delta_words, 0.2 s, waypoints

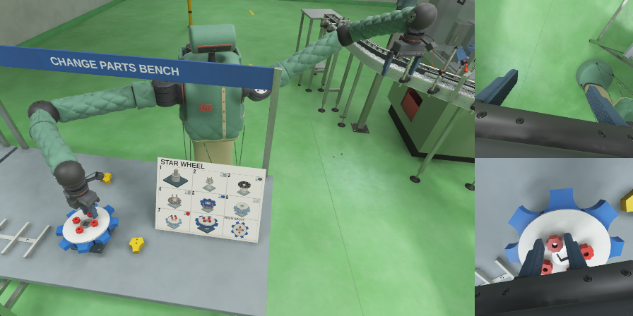R -533 857 646, 0 100 0, 92 0 -39, 33. L 669 456 1075, 0 100 0, -99 0 -14, 110. Base. Camera 970, 2 66 75, 100 -3 0

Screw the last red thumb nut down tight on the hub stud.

R right 0 tipaway 0 L right 0 B500500500
